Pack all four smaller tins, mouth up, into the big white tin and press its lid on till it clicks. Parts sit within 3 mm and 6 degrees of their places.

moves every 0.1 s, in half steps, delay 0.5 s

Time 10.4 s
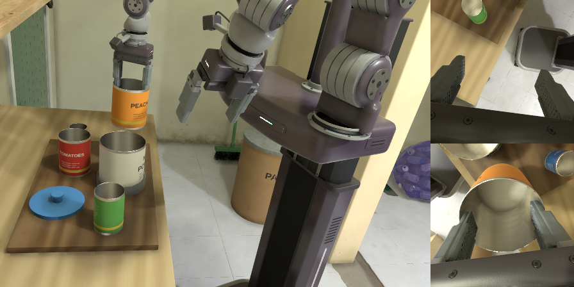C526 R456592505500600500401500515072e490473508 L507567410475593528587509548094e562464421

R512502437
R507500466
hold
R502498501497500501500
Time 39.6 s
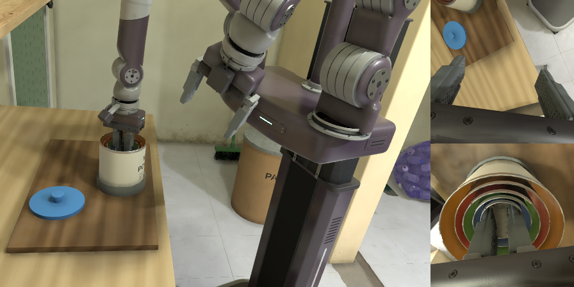C526 R458631477500600500401500515019e470505482 L508567410475593529583536457094e564466421

hold
hold
hold
hold
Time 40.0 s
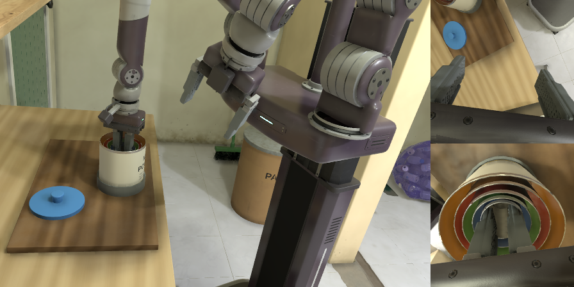C526 R458631477500600500401500515019e469505482 L508567410475592529583536457094e564466421

hold
hold
hold
hold
hold
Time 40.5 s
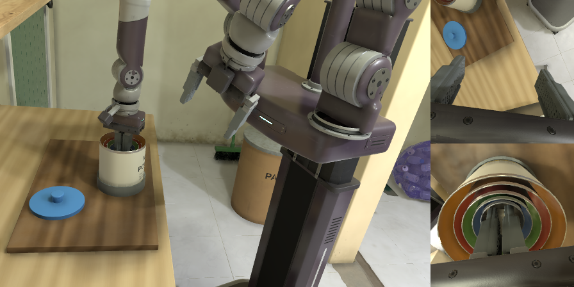C526 R458631477500600500401500515009e469505482 L508567410475593529583536457094e564466421

R502480501
R501458503 L499502502
R501436503 L490512507503494499500
R501426503499502502500 L476526513509486500500
R488432512496506509500 L459542521513476500500
R475446526492512516500 L448554527519470498500
R458456542491518520500 L443560528521468497500
R449462553492524523500 L438560529522466499500
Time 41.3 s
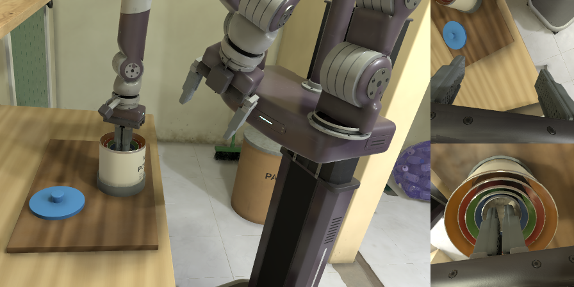C526 R458626478500600500401500515009e470501483 L507567411475592529583536457094e564466421

R444468560491526524500 L440560529522464499500
R443472566492524527540e504492530 L440560529521464499468e427548481
R439474569494524528540e498494547 L441562528521466499500e429556487
R438476571495524529540e495498544 L439562527522466499500e435562492
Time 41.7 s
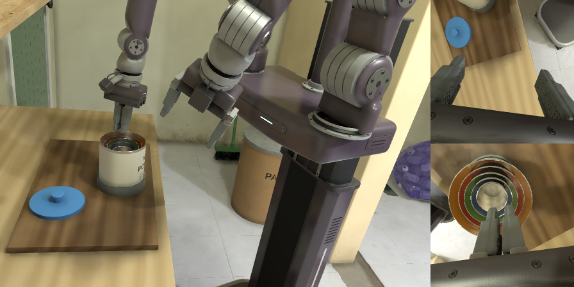C526 R453612482489599496403491523009e478488491 L496579416471589535591537480094e549472415

R438478571496524531540e492502540 L439562527522464499500e440566496
R436476572498524532534 L439560527520464500500
R435478573499522530500 L439560527520464500500
R435478573501520531500 L440560525522464499500
